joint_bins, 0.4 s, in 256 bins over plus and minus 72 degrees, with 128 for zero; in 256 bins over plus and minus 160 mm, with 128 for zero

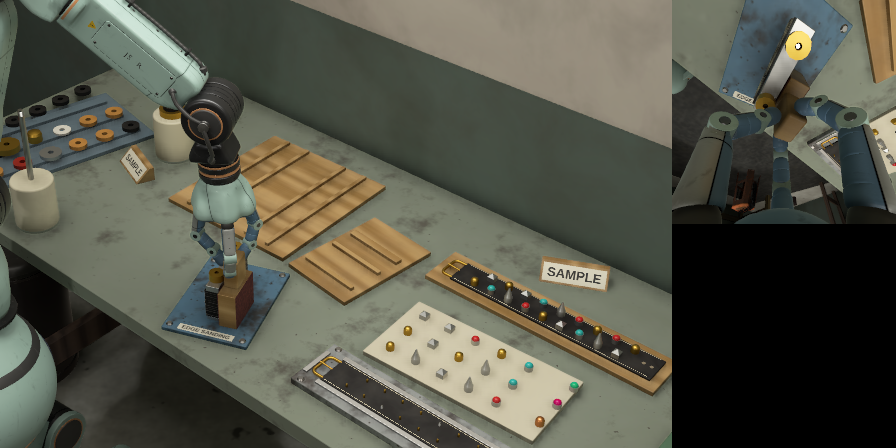R joints 55 0 123 11 46 8, 203 -305 112, 2 -7 -100, 33 -94 7, 24, tips 0 -12 143, 23 8 145, -22 8 145. Torso joints 147. Base. Camera -756 -1235 1133, 65 49 -58, 62 -78 2

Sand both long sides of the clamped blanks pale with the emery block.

109 133 117 123 131 150 16 128 128 128 128 128 128 128 128 128 128 128 128 128
